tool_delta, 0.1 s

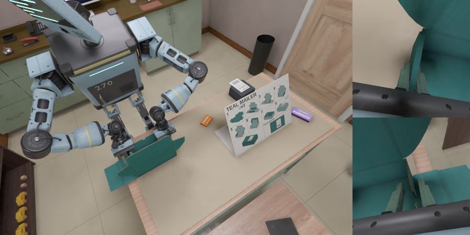R -316 846 355, 36 65 -66, -88 1 -47, 30. L -116 875 468, 25 87 -43, -87 0 -50, 9. Base. Camera 917, -8 79 60, 100 10 0

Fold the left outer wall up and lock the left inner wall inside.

R515504474499483500495 L500500500500500500495
